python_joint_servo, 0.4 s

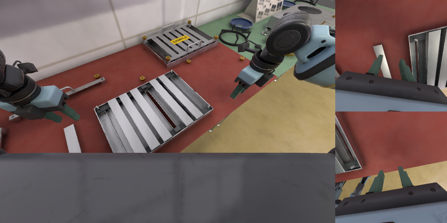R joints 111 56 -77 112 89 -97 20, 473 -277 77, 0 1 -100, 58 -82 -1, 40. L joints 140 78 -106 136 -83 91 66, 354 331 93, 0 1 -100, 15 -99 -1, 46. Torso joints 385. Base. Head 0 60. Camera 189 0 420, 50 0 -87, 0 -100 0
right.servo_j([1.937, 0.982, -1.343, 1.962, 1.553, -1.702, 0.354])
right.gripper.move(0.040)
left.servo_j([2.446, 1.360, -1.841, 2.370, -1.455, 1.587, 1.150])
left.gripper.move(0.046)
torso.move(0.385)
base.move(0.000, 0.000, 0.000)
head.move(-0.001, 1.048)

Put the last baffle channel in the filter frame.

right.servo_j([1.936, 0.981, -1.343, 1.958, 1.552, -1.701, 0.351])
left.servo_j([2.445, 1.357, -1.842, 2.367, -1.455, 1.586, 1.151])
base.move(0.007, -0.030, 0.088)
head.move(-0.002, 1.046)
